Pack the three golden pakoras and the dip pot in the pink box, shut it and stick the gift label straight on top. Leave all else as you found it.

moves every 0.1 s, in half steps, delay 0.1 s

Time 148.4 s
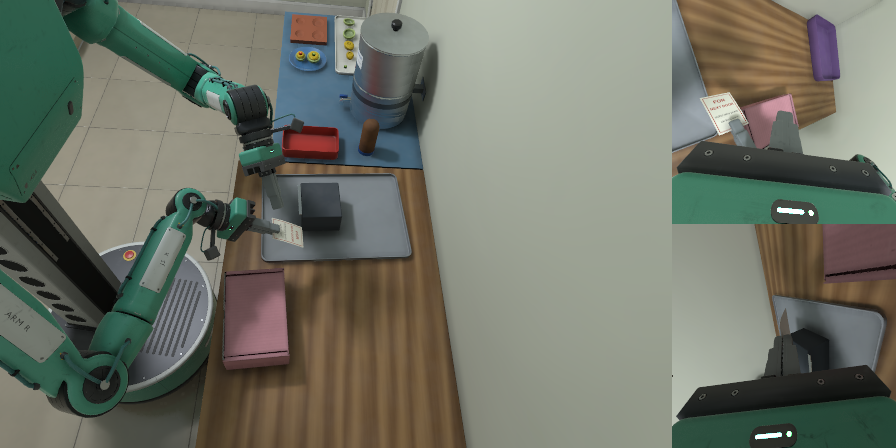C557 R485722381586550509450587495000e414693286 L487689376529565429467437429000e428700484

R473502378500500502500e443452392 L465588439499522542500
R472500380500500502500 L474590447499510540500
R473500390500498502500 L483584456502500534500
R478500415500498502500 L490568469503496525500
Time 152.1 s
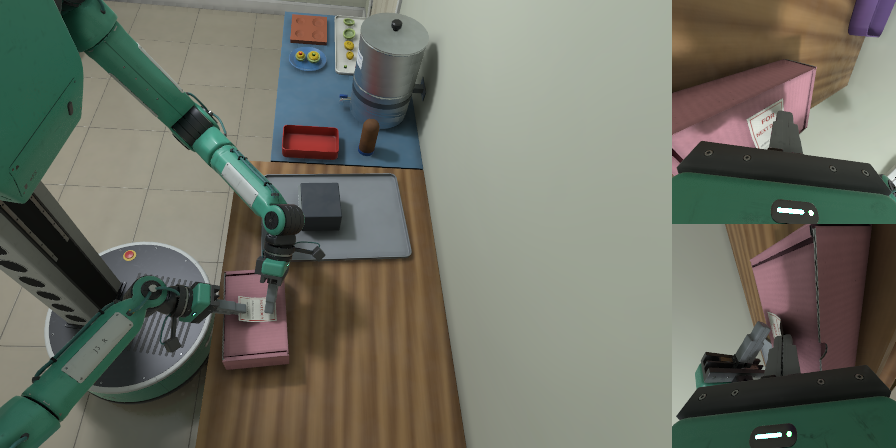C557 R469739341584553510447585493000e387682255 L486737339489567426490425434000e429705449

L500520504
L500522502
L500524502
hold
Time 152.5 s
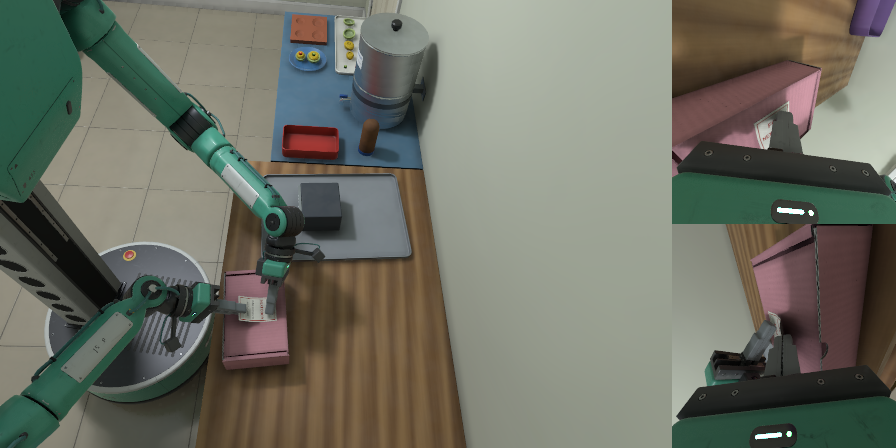C557 R470739341584553510447585493000e387681255 L486739339489565425490424435000e429705449

hold
R498496502500500502512 L500516502
R498494502 L500510502
R498492500 L500508502
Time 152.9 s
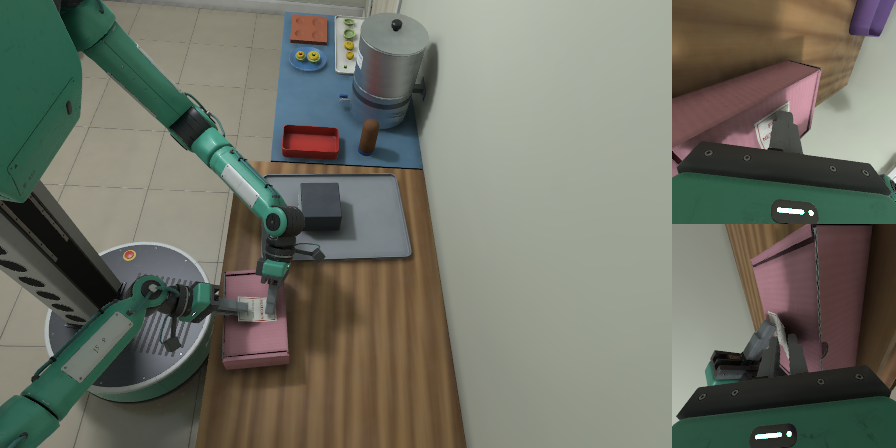C557 R469739341584554510447584493012e387681255 L486739339489565425490424435000e429705449

R496492500
R482496500
R466498500 L500506502
R454496496 L498494502
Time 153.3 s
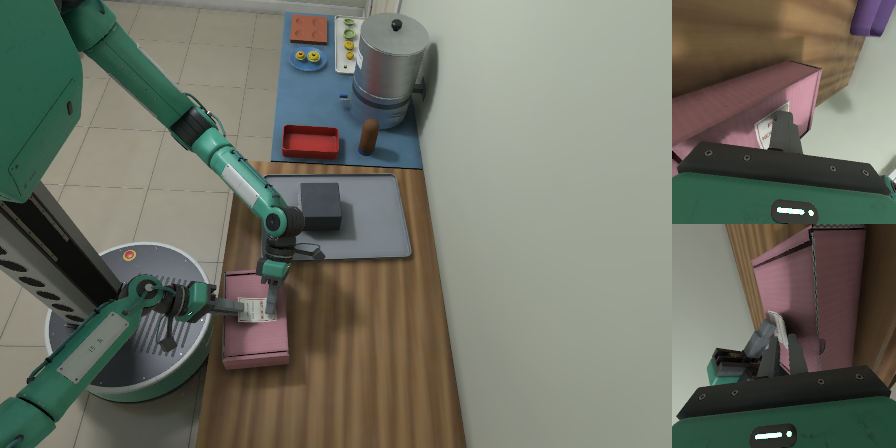C557 R467738340584554510447584493012e386681254 L486739339489566426490425435000e429705449

R447490491500500498540 L494482501
R445472471500500498540e466466466 L478478499
R448452447500500500540 L464486498
R461444427500500500529 L466502498
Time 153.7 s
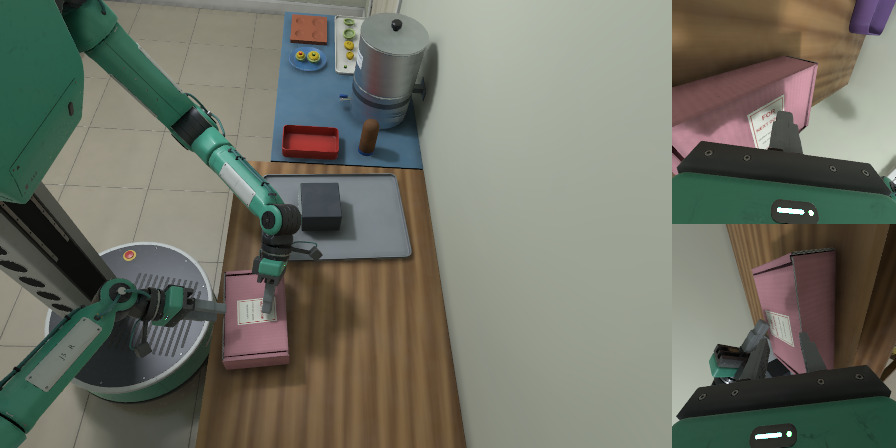C557 R456734335584553510447585494052e379677249 L483736339489567426490425434000e428706450

R472444418 L478514499
R484454436 L490518501
R491468457 L496516502
R494484479498500500500 L500510504
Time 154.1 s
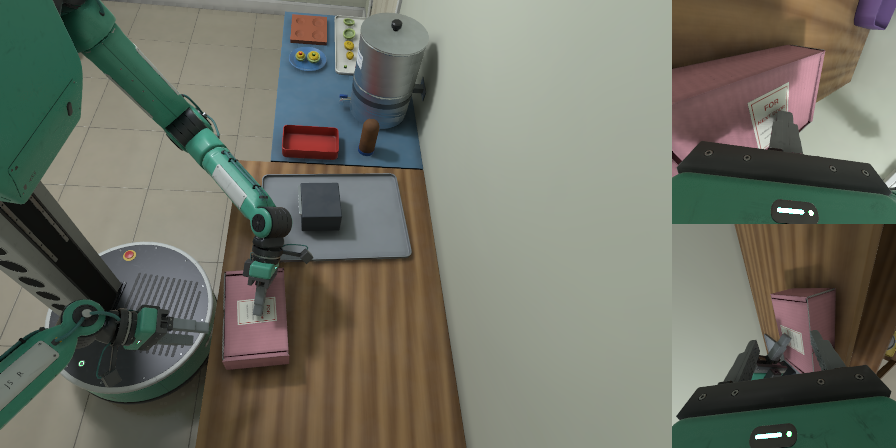C557 R450723319584553511447585494070e368659237 L479739338489567426490425434000e425708451

R497494496 L500506504
L498494504
L494480503
L478478499
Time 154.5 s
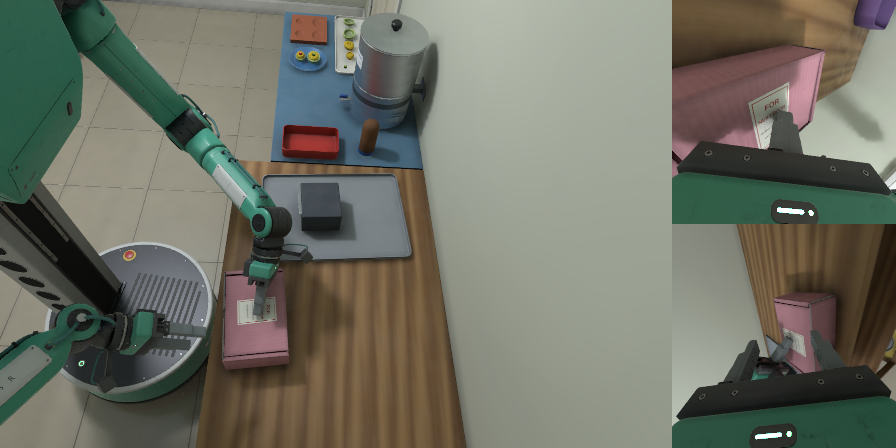C557 R450722317584554510447584493070e366656235 L479738338489567426490425434000e425708451

L462486497
L464502498
L476512499
L488520501
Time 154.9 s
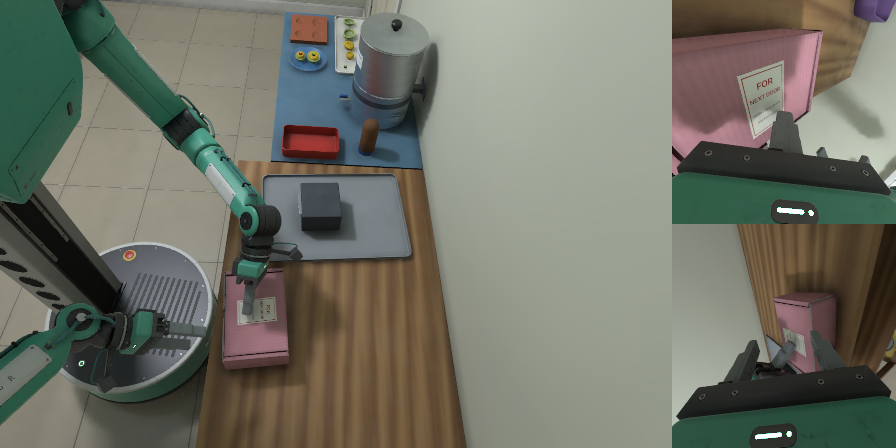C557 R450722318584553510447585493070e366656235 L472737337489567426490426434000e422709452

L496520502
L498510502
hold
hold
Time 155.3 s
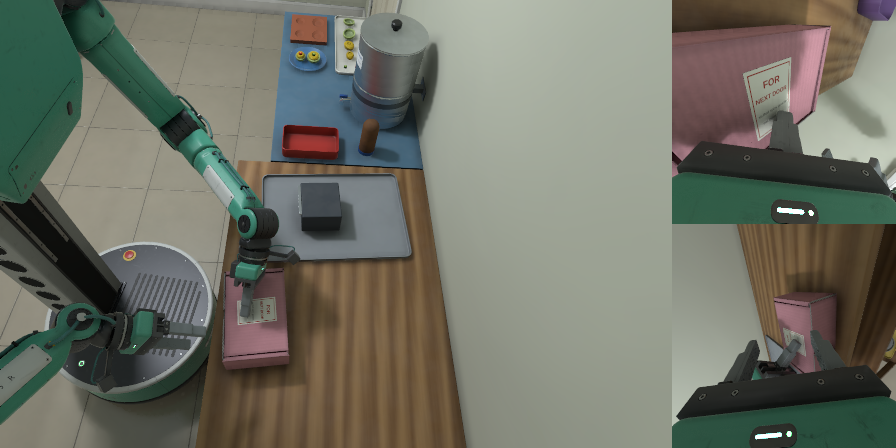C557 R450722318584553510447584493070e367656236 L471739337489566426490425435000e421710452

L500488504502500500540
L501466510502500500540
L505442529500500500540
L506426547500500500540
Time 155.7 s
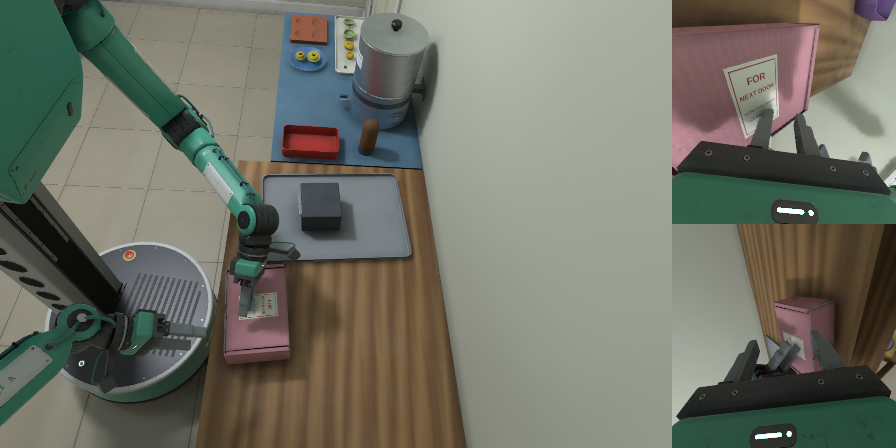C557 R450722317584554510447584493070e367656236 L472735339489567426490426434040e421710453

L507424557500500500523
R498498502 L509428558
L507444545
L504462531
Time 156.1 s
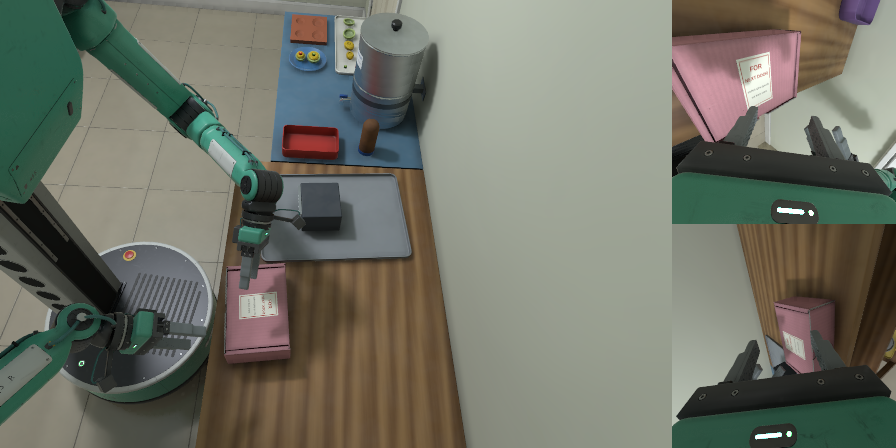C557 R450722318584554510447584493070e366656235 L474719351489567426490426434070e424708462

L500480516
hold
hold
hold
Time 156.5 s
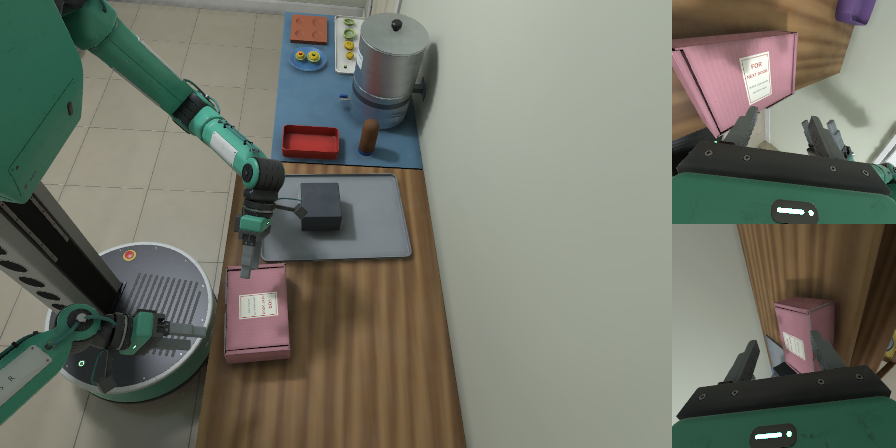C557 R450722317584554510447584493070e366656235 L474716353489567427490426434070e425707465

hold
hold
hold
hold
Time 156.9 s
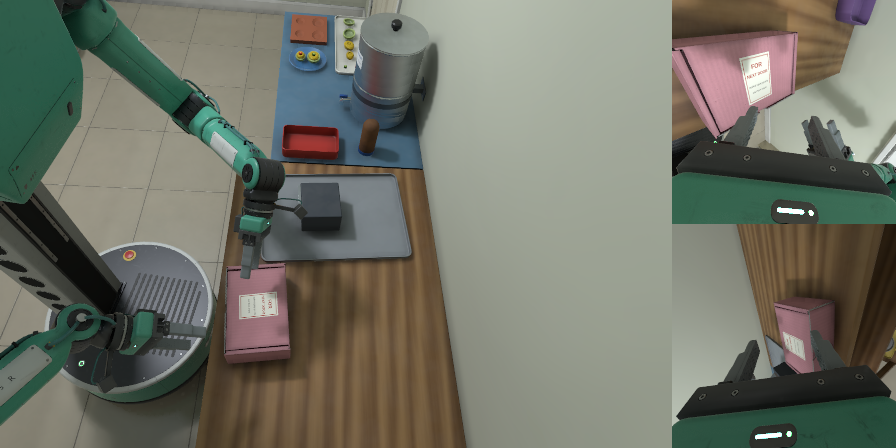C557 R450722317584554510447584493070e366656235 L474716353489567426490426434070e425707465

hold
hold
hold
hold
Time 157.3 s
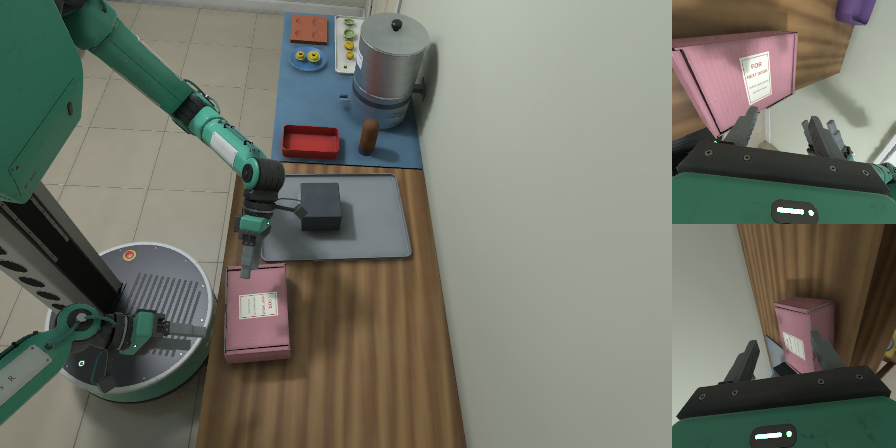C557 R450722317584554510447584493070e366656235 L474716353489567426490426434070e425707465

done
